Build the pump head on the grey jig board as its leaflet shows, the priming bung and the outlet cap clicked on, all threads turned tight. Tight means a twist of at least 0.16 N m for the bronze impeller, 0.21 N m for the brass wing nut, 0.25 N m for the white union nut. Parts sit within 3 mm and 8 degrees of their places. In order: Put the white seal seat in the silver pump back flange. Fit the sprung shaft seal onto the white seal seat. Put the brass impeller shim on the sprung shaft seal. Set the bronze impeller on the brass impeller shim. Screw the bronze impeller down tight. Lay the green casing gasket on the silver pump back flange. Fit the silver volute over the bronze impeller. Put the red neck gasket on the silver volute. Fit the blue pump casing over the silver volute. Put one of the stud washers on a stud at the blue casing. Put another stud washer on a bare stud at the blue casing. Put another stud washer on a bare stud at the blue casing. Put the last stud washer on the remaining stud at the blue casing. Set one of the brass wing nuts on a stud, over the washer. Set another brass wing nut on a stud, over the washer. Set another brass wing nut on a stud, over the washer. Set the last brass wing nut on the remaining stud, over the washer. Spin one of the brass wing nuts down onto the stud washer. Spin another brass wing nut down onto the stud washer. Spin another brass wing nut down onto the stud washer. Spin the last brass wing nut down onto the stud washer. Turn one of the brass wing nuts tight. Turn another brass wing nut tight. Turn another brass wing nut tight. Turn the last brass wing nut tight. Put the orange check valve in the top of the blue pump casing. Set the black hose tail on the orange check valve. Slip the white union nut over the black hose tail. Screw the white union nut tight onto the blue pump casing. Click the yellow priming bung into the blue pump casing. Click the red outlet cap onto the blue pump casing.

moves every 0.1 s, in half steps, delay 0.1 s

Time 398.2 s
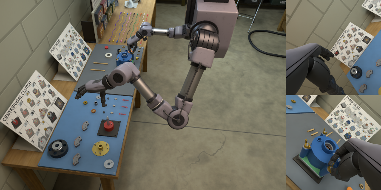C544 R479771648500600499400500494000t508539623i521555625m505545563r488543556l472540551e579715627 L439700448471594484591521463096t515512623i526395624m505394625r484394622l460398603e536708427

R500496502500490500500t503503500i499496499
R500492502500482500500t501500500i500500499
R500486502502476500500t500499500i500500499
R499472504502478500500i500500499
R500460508500484500500t501498500i500501500
